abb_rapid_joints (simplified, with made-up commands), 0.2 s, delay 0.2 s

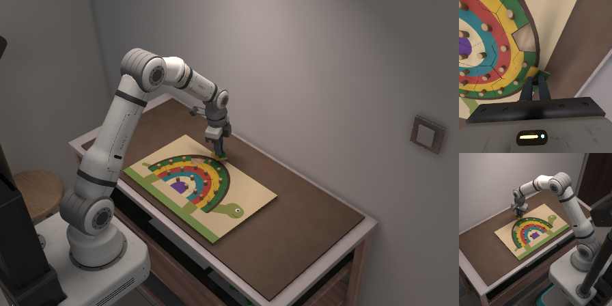R joints -8 37 99 -1 43 -107, 609 77 878, 1 -1 -100, 90 43 0, 11. Torso joints 474. Base. Camera -346 -1012 2068, 52 57 -64, 72 -70 -3
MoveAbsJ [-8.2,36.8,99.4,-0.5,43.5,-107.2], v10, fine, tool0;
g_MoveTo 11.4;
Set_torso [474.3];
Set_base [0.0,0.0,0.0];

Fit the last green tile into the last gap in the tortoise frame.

MoveAbsJ [-13.4,34.4,104.2,-0.3,41.4,-140.2], v150, fine, tool0;
g_MoveTo 0.3;
Set_base [0.1,0.0,0.0];
